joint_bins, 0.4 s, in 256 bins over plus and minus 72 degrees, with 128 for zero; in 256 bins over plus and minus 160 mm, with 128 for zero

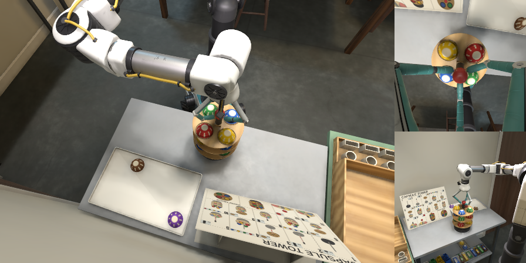R joints 65 50 -70 108 -105 96 20, 452 -173 231, 0 0 -100, -83 -56 0, 34, tips 0 -24 167, 21 12 168, -20 11 167. Torso joints 489. Base. Camera 764 -328 879, -40 10 -91, 27 96 -1

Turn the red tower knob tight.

132 128 123 128 129 126 44 50 128 128 128 128 128 128 128 128 128 128 128 128 128
